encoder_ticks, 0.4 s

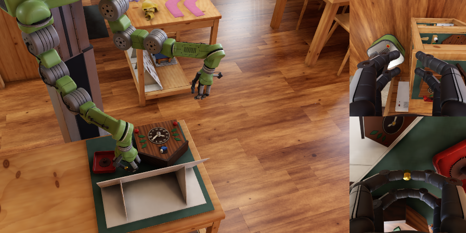R joints 0 10 43 52 133 134 -69, 566 -187 40, -3 4 -100, -94 -33 1, 8, tips 20 -13 130, 18 12 130, -18 6 130, -18 -4 130. L joints 18 18 69 15 129 149 -108, 550 310 143, -14 -21 -97, 85 -52 -1, 27, tips 18 21 147, 18 -22 146, -18 -22 146, -18 22 146. Torso joints 685. Base. Camera 1287 -716 1277, -45 53 -72, 74 68 3
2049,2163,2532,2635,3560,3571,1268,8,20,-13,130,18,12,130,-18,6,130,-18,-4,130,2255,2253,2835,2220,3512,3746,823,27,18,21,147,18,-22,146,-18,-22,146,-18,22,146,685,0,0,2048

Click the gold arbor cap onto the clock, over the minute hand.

2004,2223,2439,2620,3623,3478,1374,0,19,3,120,13,-12,113,-18,-17,112,-18,19,112,2255,2252,2837,2220,3512,3746,823,27,18,21,146,18,-21,146,-18,-22,146,-18,21,146,685,0,0,2048
